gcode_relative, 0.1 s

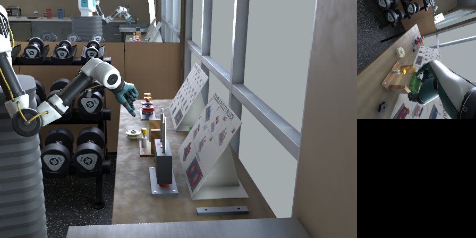R 495 -201 201, 53 -7 -85, 25 96 8, 33, tips 15 14 124, 15 80 125, 6 44 74, -10 40 66, -21 39 60. Base. Camera 79 -1732 661, 35 89 -30, 93 -36 2

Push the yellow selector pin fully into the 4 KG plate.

G91 G1 X4.8 Y8.1 Z-5.1 A-0.7 B-1.4 C3.5 S32.9
